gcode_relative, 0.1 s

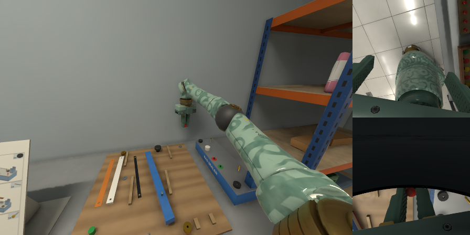R 619 -548 147, 1 1 -100, -32 -95 -1, 15. L 330 349 63, -7 0 -100, 49 -87 -3, 110. Base. Head -46 20. Camera 222 -67 422, 65 -67 -35, -72 -70 0

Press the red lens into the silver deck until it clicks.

T1 G91 G1 X0.0 Y0.0 Z0.0 A0.0 B0.0 C0.0 S0.2
M100 (base) -7.7 -10.9 -0.4
